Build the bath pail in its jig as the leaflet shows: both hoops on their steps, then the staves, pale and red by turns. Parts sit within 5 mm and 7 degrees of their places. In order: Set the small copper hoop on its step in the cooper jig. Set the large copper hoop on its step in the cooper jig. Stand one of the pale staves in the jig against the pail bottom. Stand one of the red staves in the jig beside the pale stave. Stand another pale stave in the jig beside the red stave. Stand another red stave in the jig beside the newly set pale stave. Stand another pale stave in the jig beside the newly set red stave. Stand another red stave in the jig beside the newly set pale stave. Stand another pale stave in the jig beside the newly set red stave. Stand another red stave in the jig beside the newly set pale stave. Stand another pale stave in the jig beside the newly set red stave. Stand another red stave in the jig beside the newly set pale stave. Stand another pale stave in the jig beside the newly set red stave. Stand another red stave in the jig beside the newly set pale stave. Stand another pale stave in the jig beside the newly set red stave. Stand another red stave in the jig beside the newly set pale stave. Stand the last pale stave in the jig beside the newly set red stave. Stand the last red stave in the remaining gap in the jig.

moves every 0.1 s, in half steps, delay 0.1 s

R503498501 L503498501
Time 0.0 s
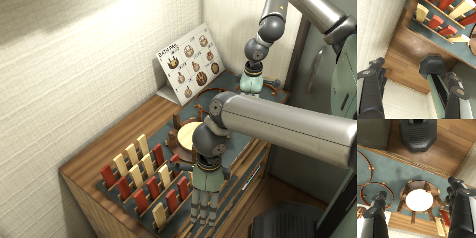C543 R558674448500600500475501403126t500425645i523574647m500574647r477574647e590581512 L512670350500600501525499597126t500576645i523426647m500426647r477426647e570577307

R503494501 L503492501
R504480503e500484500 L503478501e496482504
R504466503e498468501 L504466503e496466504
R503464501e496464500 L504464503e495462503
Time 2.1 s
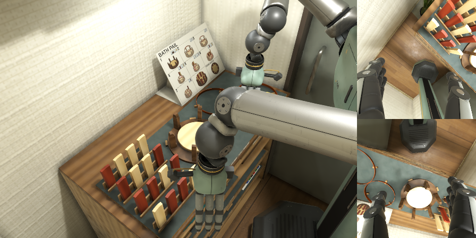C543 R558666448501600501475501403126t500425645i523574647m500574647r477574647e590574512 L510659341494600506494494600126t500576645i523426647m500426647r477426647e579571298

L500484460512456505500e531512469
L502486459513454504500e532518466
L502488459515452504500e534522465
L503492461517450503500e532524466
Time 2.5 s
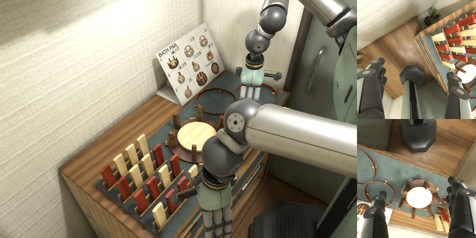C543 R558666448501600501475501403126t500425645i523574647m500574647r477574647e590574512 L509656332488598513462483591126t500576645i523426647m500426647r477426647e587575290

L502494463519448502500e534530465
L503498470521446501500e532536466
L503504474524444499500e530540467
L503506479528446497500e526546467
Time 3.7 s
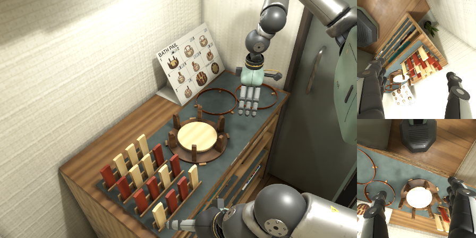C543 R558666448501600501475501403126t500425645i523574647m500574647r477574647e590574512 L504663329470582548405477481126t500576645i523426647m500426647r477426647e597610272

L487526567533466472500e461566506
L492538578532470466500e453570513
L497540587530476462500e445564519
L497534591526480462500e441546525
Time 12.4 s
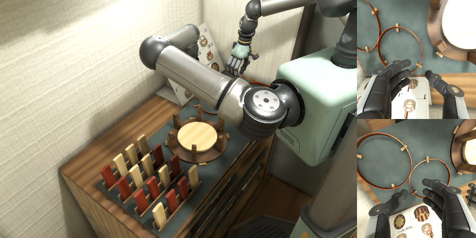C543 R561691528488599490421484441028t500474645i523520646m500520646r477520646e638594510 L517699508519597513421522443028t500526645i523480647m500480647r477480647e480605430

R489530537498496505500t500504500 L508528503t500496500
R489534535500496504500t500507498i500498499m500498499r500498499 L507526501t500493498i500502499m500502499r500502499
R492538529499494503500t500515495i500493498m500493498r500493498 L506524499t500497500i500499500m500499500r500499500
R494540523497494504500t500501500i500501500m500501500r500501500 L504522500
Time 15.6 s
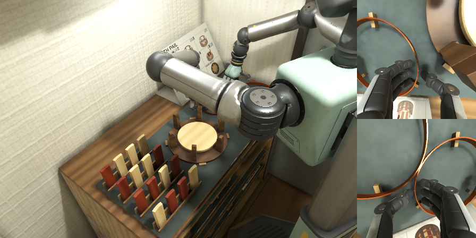C543 R557726538483597484427477436014t500484644i523516647m500516647r477516647e627619511 L518726508518598513420522444012t500515644i523486646m500486646r477486646e482620435

L502500499t500493498i500504499m500504499r500504499
R502498499 Lt500502501i500501500m500501500r500501500
Rt500501500i500498500m500498500r500498500 Lt500496499i500503499m500503499r500503499
Rt500504500i500495500m500495500r500495500 L501498497t500503502i500499501m500499501r500499501
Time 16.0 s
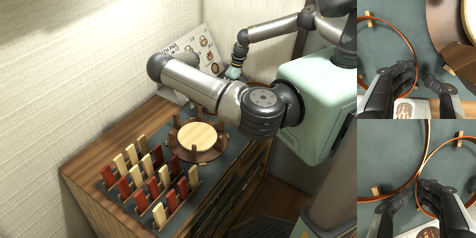C543 R557727538483597485427477436014t500483645i523515647m500515647r477515647e627620511 L518727508518598513420522444009t500514643i523487646m500487646r477487646e482621435

Rt500505500i500494500m500494500r500494500 Lt500499502i500503501m500503501r500503501
Rt500505500i500494500m500494500r500494500 Lt500498502i500504501m500504501r500504501
Rt500505500i500494500m500494500r500494500 Lt500496500i500505500m500505500r500505500
Rt500505500i500494500m500494500r500494500 Lt500494500i500506500m500506500r500506500
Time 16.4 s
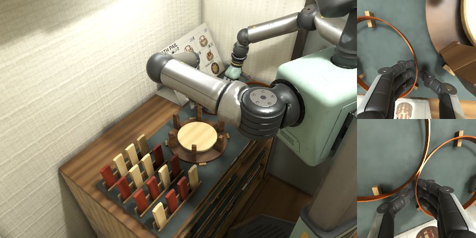C543 R557727538483597485427477436003t500488645i523509647m500509647r477509647e627620511 L518727508518597513420522444006t500513645i523490647m500490647r477490647e482621435

Rt500503499i500497499m500498499r500497499 Lt500494500i500506500m500506500r500506500
Rt500515492i500491495m500493496r500492495 Lt500497499i500503499m500502499r500503499
Rt500525484i500485492m500488493r500486492 Lt500486492i500509495m500506496r500508495
Rt500529481i500482490m500486492r500483491 Lt500475484i500514492m500512493r500514492
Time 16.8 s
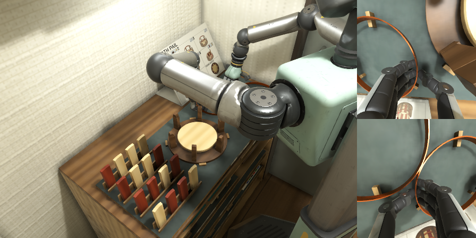C543 R557727538483597485427477436000t500490645i523508647m500505646r477507647e627620511 L518727508518597513420522444000t500511646i523492648m500494647r477492648e482621435

Lt500470480i500517491m500515492r500517491
Ri500482491m500486493r500483492 Lt500472481i500517491m500514493
Lt500472482i500518491r500518491
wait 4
R501498497
R500498496
hold
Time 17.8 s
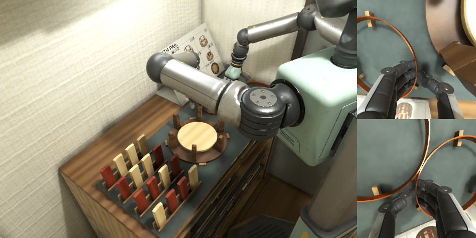C543 R557727538483597485427477436000t500491644i523507647m500505645r477507646e627620511 L518727508518597513420522444000t500508644i523492647m500495646r477492646e482621435

hold
R501488497 L502488499
R501476497 L502476499
R501458497t500527483m500487494r500483491 L504458498
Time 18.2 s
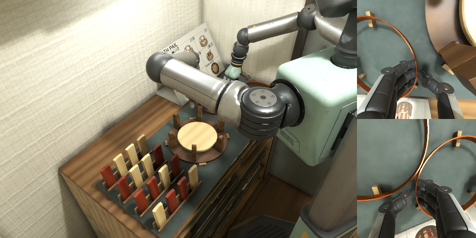C543 R557725538483597485427477436000t500491644i523507647m500504645r477507646e627619511 L517725508518597513420522444000t500508644i523493647m500495646r477492646e482619435

R503444496 L504442498
R503430496 L504430498
R501424497 L503424496e499460494
R497424490 L500424491e496456488
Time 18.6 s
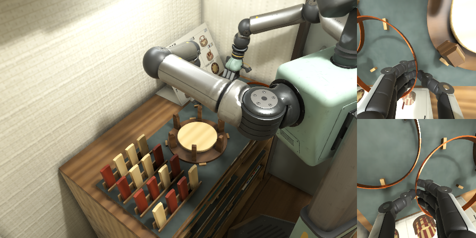C543 R557711538483597485427477436000t500491644i523507647m500504646r477507646e630610512 L517711507518597513420522444000t500508644i523492647m500495646r477493646e480612432

R494428479 L495428480500498500500e489462479
R484442459 L486442460e479468463
R476460443499498498500 L479458441
R470478432 L476478429499498498500
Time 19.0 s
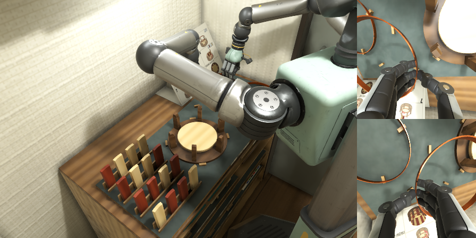C543 R554699530483597485428477435000t500491644i523507647m500504646r477507646e631603511 L514699500518598514421522443000t500508644i523493647m500495646r477493646e475604423

R468490429498498501500 L475490428499496498500
R467498429498496501500 L474498426
R469500430e471500492 L475500428500498500500t500473483i500518491m500513494
R469502430500496500500i500481490m500488494e470498490 L475500428500496500500
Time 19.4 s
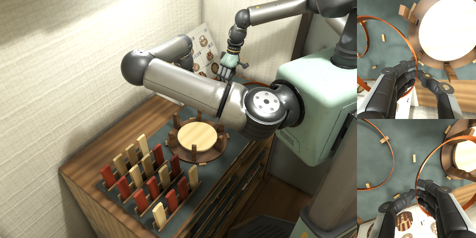C543 R547698516484597484429477434000t500491644i523507647m500504646r477507646e628602510 L507698484518597514422523441000t500508644i523493646m500495646r477492646e467605408

R468500429 L476498427
R468500429500498500500 L476500425500496500500
R469500430498496501500 L476500427
R469500430 L476500427498498501500e487506430
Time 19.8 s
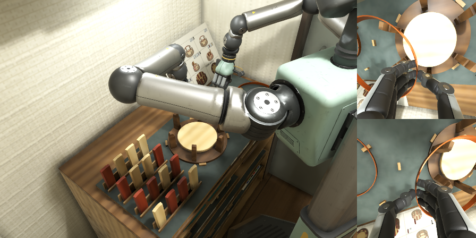C543 R539698501484597484431478432000t500491644i523507646m500504646r477507646e622603508 L501698468518597515424523439000t500509644i523493646m500495646r477493646e462607391

R470500428500498500500 L476500427498498501500e491508428
R471500429500496500500 L477500429500496500500e493516425
R469500430 L477500429e497520423
R472502436 L478502435e501520430
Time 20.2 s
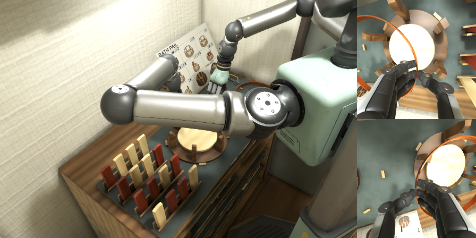C543 R533698486485598484432478430000t500491644i523507646m500504646r477507646e614603504 L495698452517597515425523437000t500509644i523493646m500495646r477493646e460610373

R476506443 L481506445
R484508459 L489508461
R492508475498498501500 L495508478
R497504490m500489495r500483491 L502504490500498500500m500512495r500518491
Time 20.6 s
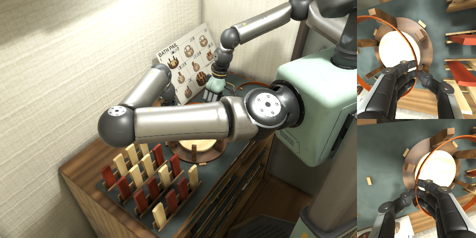C543 R529700477485598483432478430000t500491644i523507646m500504646r477506646e609605502 L491700443517597515425523437000t500509644i523493646m500495646r477493646e461614363

hold
R501498497501500502500
hold
hold
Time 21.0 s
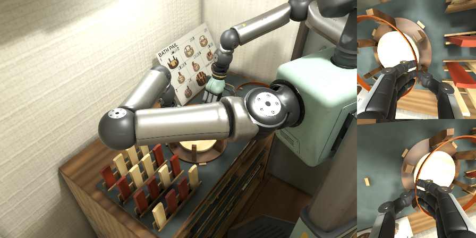C543 R529700477485597484433478430000t500491644i523507646m500504646r477507646e609605502 L491700443517597515426523437000t500509644i523493646m500495646r477493646e461614362

R499504498 L504504500
R500512500 L504512503499500498500
R502522499 L504522503
R501530497 L504528500
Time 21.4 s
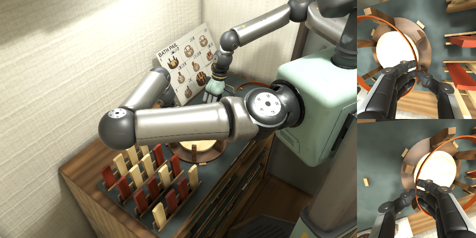C543 R528703477485597483433478429000t500491644i523507646m500504646r477506646e609607502 L490703443518597515426523437000t500509644i523493646m500495646r477493646e461615363

R501536497 L506536499
R501540497500500500500 L504542500
R501544497e486524494 L504544500
R500544500 L504542500
